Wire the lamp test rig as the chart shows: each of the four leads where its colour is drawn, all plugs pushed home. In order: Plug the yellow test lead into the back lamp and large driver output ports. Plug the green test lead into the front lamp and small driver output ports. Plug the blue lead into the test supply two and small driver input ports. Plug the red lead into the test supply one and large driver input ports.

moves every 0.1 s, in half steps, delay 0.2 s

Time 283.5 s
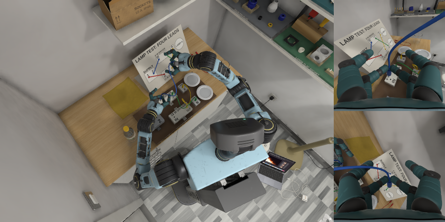C569 R507705393429558540498441581066t519459631i519541631m481509627r481491626e599728370 L496745366534528590591513461066t519541631i519459631m481491627r481508627e475771252

R505584522461562549500 L484540475497496495500
R504590518465554554500 L484540475499496494500
R498602503480540548500 L487540474499498494500
R490612487495528535500e533586439 L489542476498498496500
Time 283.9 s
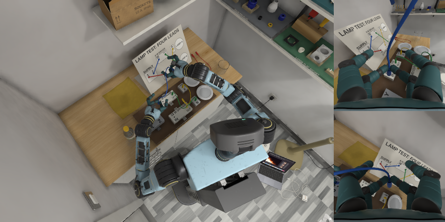C569 R507720397436555554543468584066t519459631i519541631m481509627r481491626e598742364 L493752361534529590592509462066t519541631i519459631m481491627r481508627e476770243

R484616472507520526500e536576439 L489542478497498495500
R480616464510514523500 L488544480497498495500
R481614459510510523500 L489544481498498496500
R481614457509508525500 L492546481498498496500
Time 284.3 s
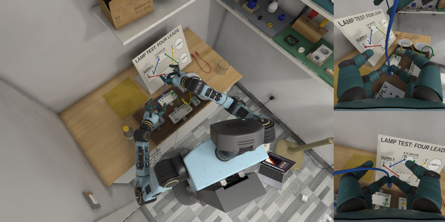C569 R505739397436543563566488575066t519459631i519541631m481509627r481491626e604758353 L490759357533529590593505464066t519541631i519459631m481491627r481508627e478768236

R480614454510508526500e522552418 L495546483498498496500
R481614457509506525500e515544420 L497546488498498496500
R480608461508504522500e506536425 L501544493498498496500
R482600468504502518500e496528431 L502542497
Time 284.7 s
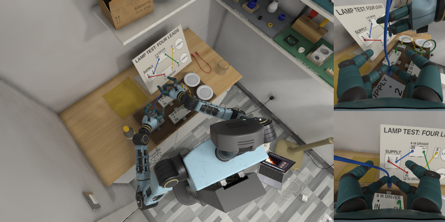C569 R501760390435530570572494570066t519459631i519541631m481509627r481491626e608769339 L488768354533529590594502465066t519541631i519459631m481491627r481508627e480767230

R486578476503502512500e493518448 L504532498
R491552485 L506522499500500500500
R498526493
R502510497502500501500
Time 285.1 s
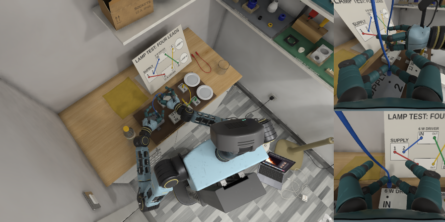C569 R497776385433520572573500568066t519459631i519541631m481509627r481491626e608775327 L488774353533529590594500465066t519541631i519459631m481491627r481508627e482767229

hold
hold
hold
hold
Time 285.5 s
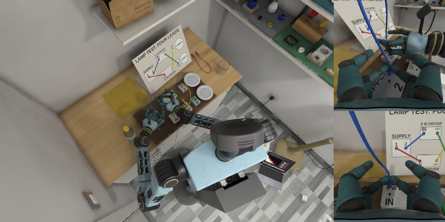C569 R497781383433518572573501568066t519459631i519541631m481509627r481491626e608775325 L488777353533529590594500465066t519541631i519459631m481491627r481508627e483767229

hold
hold
R503496502
hold
hold
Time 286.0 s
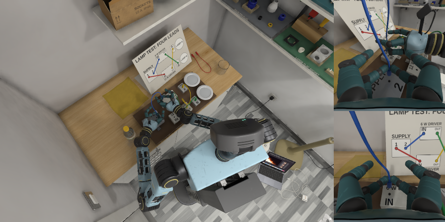C569 R497781383433518572573501568066t519459631i519541631m481509627r481491626e608775325 L488777353533529590594500465066t519541631i519459631m481491627r481508627e483767229

hold
R507512491497500495500 L500512490499500502500
R511524486495502491500 L498524483496500502500
R510522487 L498524483
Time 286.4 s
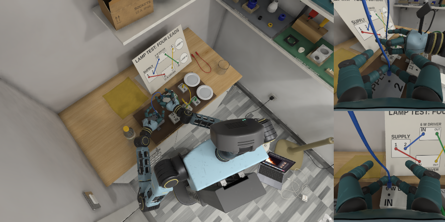C569 R497781384433518572573501568066t519459631i519541631m481509627r481491626e608775325 L488777353533529590594500465066t519541631i519459631m481491627r481508627e483767229

R505514494498500496500 L502516491
R503508500 L503508500
R500508503 L503508502
R500508503 L502508504
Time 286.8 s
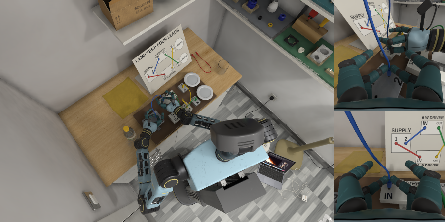C569 R498785382434523572574499568066t519459631i519541631m481509627r481491626e608775324 L488781351533530589594500465066t519541631i519459631m481491627r481508627e483766227

R499508502 L503506502
R500506500 L503506502
R500504500 L504506501
R503504500 L503506500
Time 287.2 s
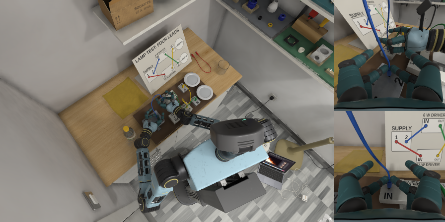C569 R497786383434523572574499568066t519459631i519541631m481509627r481491626e608775324 L488782352533530589594500465066t519541631i519459631m481491627r481508627e483766227

R503506500
hold
hold
hold
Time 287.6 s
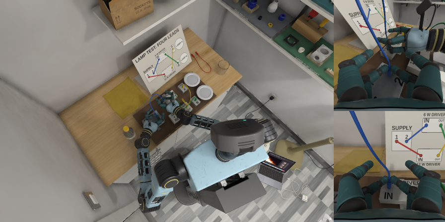C569 R497787383434523572574499568066t519459631i519541631m481509627r481491626e607775324 L488783352533530589594500465066t519541631i519459631m481491627r481508627e483766228

hold
hold
R502506501 L501504498
R503508502 L500508500
hold
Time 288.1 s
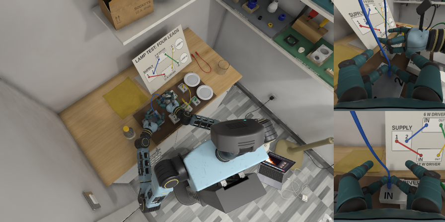C569 R497787383434523572574499568066t519459631i519541631m481509627r481491626e607775324 L488783352533530589594500465066t519541631i519459631m481491627r481508627e483766228

hold
R502506501
hold
hold
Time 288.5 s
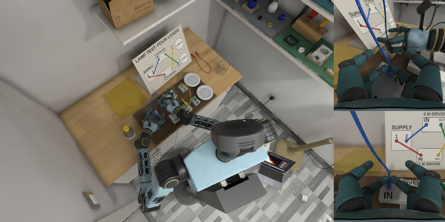C569 R497787383434523572574499568066t519459631i519541631m481509627r481491626e607775324 L488783352533530589594500465066t519541631i519459631m481491627r481508626e483766228

R502510501 L503508500
R502512501 L503512500
R502514501
L502510501
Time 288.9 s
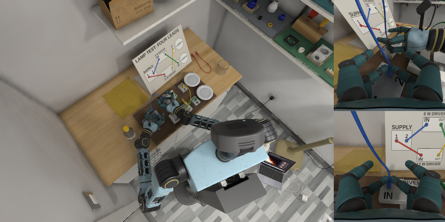C569 R497788383434523572574499568066t519459631i519541631m481509627r481491626e607775324 L488784352533530589594500465066t519541631i519459631m481491627r481508626e483766228

hold
R500510503
hold
hold
